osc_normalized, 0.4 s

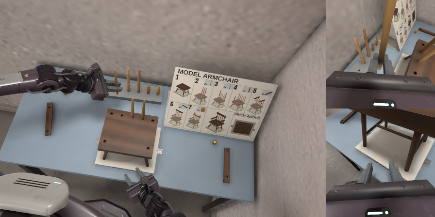R 331 -64 72, 47 67 -58, 82 -57 0, 40. L 589 125 213, 56 -61 -56, -74 -67 -1, 12. Base. Camera 99 -167 1191, 44 9 -89, 39 -91 10

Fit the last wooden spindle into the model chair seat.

[0.001, -0.002, -0.001, 0.000, 0.000, 0.000, 0.27, -0.379, -0.318, 0.133, 0.006, 0.007, -0.151, 1.00, 0.000, 0.000, 0.000]
